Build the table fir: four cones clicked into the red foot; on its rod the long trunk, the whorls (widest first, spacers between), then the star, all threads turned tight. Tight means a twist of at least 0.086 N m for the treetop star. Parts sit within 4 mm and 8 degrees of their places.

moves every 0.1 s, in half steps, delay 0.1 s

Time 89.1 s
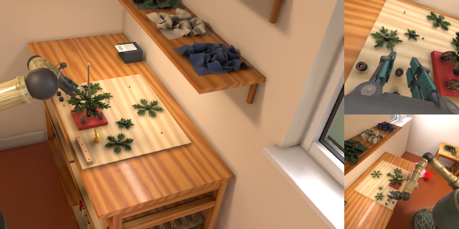C537 R415799675566571526536500407038e414712556

hold
R501500498
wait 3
R500502500
R501506498
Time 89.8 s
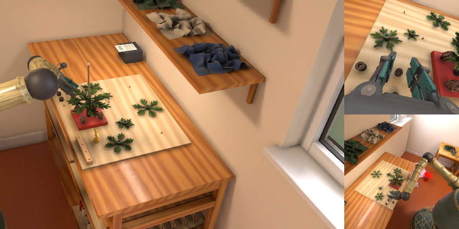C537 R415799675566571526537500407038e414712556

R501510498
R501510498500502500500
R501512498
R500512500
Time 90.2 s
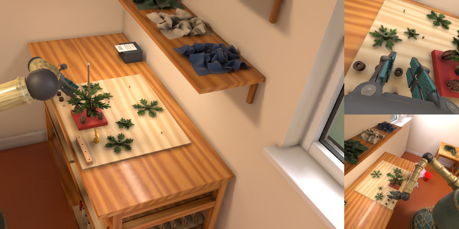C537 R415800675566571525536500407038e414713556

R500512500e505512497
R500510500
R498508499
hold
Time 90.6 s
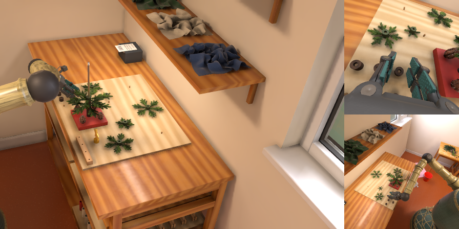C537 R415803675566571525536500407038e415715556

hold
hold
R500500500500500500462
hold
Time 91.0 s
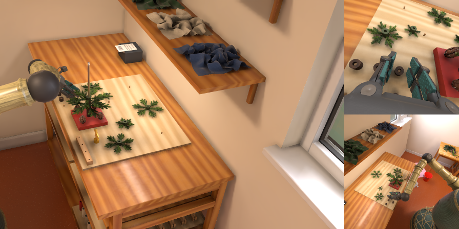C537 R415803674566571525536500407038e415715556

hold
hold
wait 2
R500464500e496482489
R503428497e493460475
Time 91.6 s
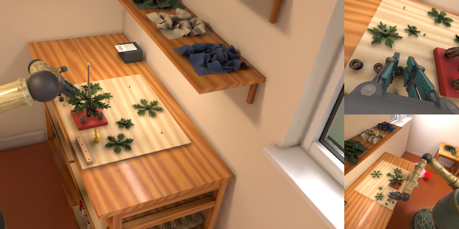C537 R415804674566571525536500407021e415715556

R507400480e489444455
R513390467e489438437
R518388455502500501500e487438424
R521392449e485442420
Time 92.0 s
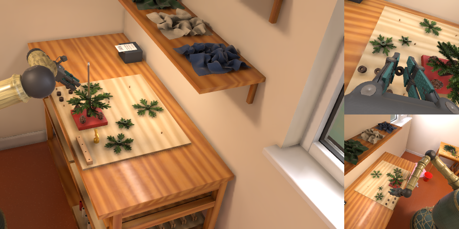C537 R417784670566570525536500407021e413704547

R522390448e482448420
R522388450e480450423
R520388451e476452428
R515388452e474456432
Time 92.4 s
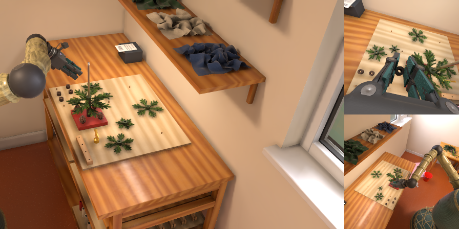C537 R421760659566571526536501407021e409692530

R518390449e473460431
R523394446e473466431
R536402441e477476429
R543414439e480486429
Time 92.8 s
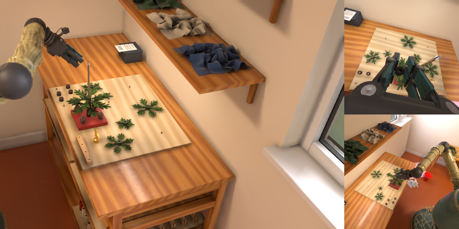C537 R425736648566571526536500407021e403684514

R539438446e486494443
R532462461e492500461
R517482480
hold
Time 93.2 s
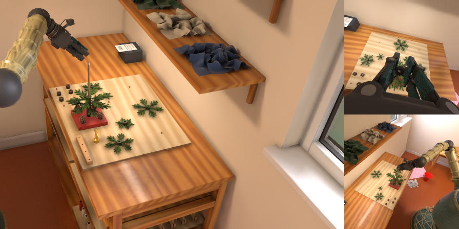C537 R433722637566571526536501407021e400682502

hold
hold
hold
hold
hold
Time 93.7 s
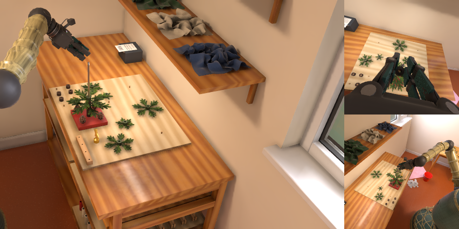C537 R434721636566571526536500407021e400682501

R500500503
hold
R499500502
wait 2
R516502500
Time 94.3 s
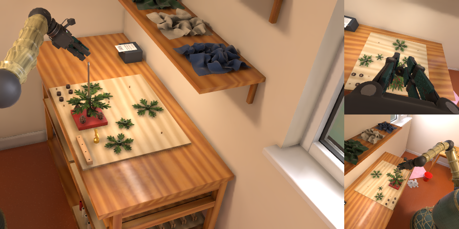C537 R434721636566571526536500407021e400682501

R531504501
R533506499e508514499
R525508498e508514499
R514510499e506510500
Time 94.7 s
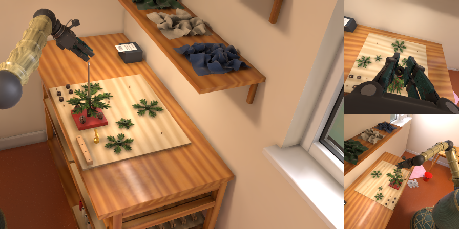C537 R439722636566571525536500407021e401683501

R506508502e504506501
R502512501
R500514500
hold
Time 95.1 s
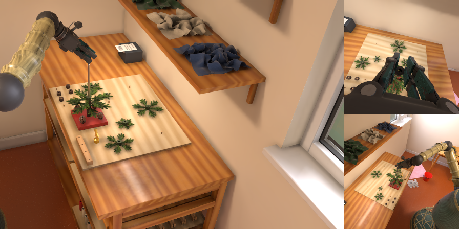C537 R441725636566571526536500407021e402685501

hold
hold
R499530502
R499562502e516524500
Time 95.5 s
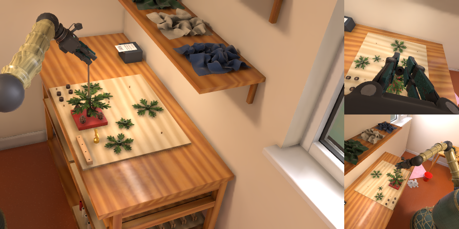C537 R441726636566571526536500407021e402685501

R500584500e523536501
R498592499e524538503
R497594500e523538504
R499594502e522538509
